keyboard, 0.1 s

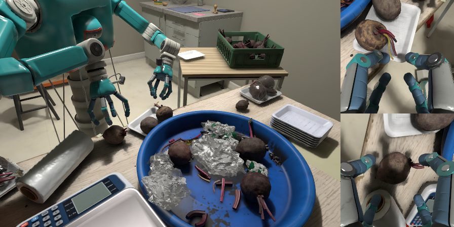R -192 398 552, 25 91 -33, 13 -37 -92, 84, tips 0 -49 123, 49 0 123, 0 49 123, -49 0 123. L -48 419 734, -22 68 -70, -82 -52 -25, 35, tips 0 25 123, 24 0 122, 0 -24 122, -24 0 122. Camera 1203, 0 57 82, 100 0 0

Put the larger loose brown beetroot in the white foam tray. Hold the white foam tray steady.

R> f9 s3 x1 L> a1 f7 s4
